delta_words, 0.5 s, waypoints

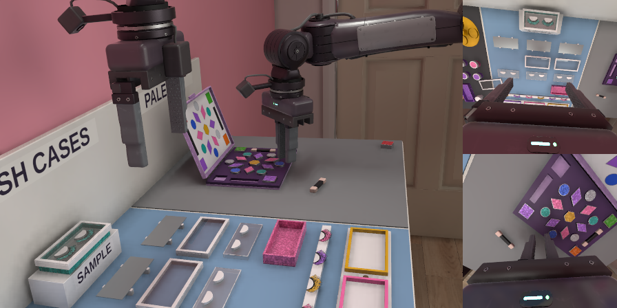R 86 348 919, -3 100 0, -47 -2 88, 18. L -99 183 566, 0 100 0, 29 0 96, 110. Base. Camera 391, -2 35 94, 100 7 0

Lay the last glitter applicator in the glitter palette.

R right 48 down 8 near 70 ccw 29 tipright 1 L right 0 tipaway 0 B500500500
